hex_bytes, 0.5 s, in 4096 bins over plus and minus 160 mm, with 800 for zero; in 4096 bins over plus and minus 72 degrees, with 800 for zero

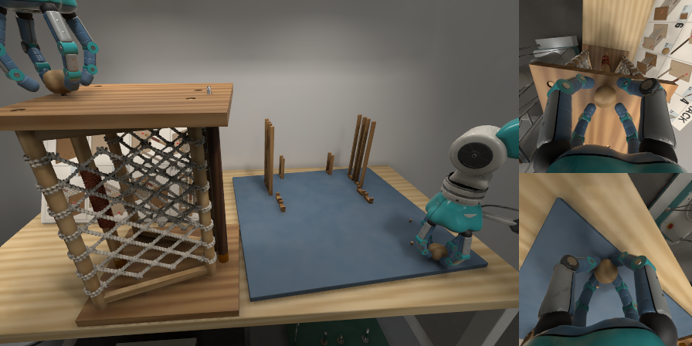R 348 363 374, 0 100 0, -99 0 -12, 23, tips 0 -19 122, 20 0 122, 0 18 122, -17 0 122. L -265 41 354, 0 100 0, -84 0 54, 47, tips 0 30 123, 30 0 123, 0 -30 123, -30 0 123. Base. Head -17 27. Camera 393, 0 45 89, 100 0 0

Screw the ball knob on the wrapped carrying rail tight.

7E78FC53D80B81F73DEE8800800800800800800800800800800800800800800800800800800C1A80079480279380080080087C80287A800801800800800800800
